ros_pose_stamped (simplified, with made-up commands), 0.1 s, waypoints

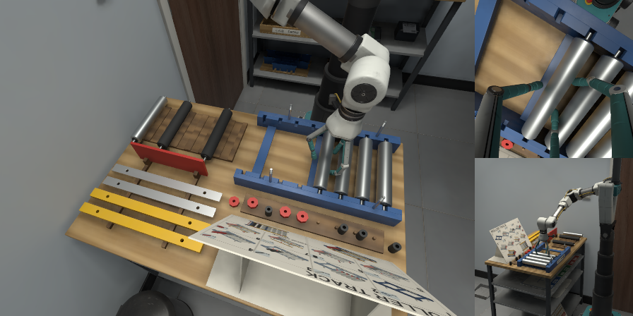R 511 -12 41, 0 -7 -100, 1 100 -7, 66, tips 0 -31 200, 39 23 199, -36 23 199. Base. Camera 983 -86 683, -52 -24 -82, -32 95 -7
pose: {position: {x: 0.5109, y: -0.0117, z: 0.0407}, orientation: {x: -0.004, y: -0.999, z: 0.034, w: 0.000}}
gripper: {position: 0.0663}
thumb: {thumb_x: 0.0000, thumb_y: -0.0309, thumb_z: 0.1999}
index: {index_x: 0.0388, index_y: 0.0234, index_z: 0.1990}
middle: {middle_x: -0.0356, middle_y: 0.0231, middle_z: 0.1993}
base: {forward: 0.0000, left: 0.0000, turn_left: 0.000}

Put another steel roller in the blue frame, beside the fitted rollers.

pose: {position: {x: 0.5109, y: -0.0117, z: 0.1007}, orientation: {x: -0.004, y: -0.999, z: 0.035, w: 0.000}}
gripper: {position: 0.0650}
thumb: {thumb_x: 0.0000, thumb_y: -0.0314, thumb_z: 0.2002}
index: {index_x: 0.0383, index_y: 0.0231, index_z: 0.1989}
middle: {middle_x: -0.0356, middle_y: 0.0225, middle_z: 0.1992}
base: {forward: -0.0001, left: 0.0005, turn_left: 0.000}
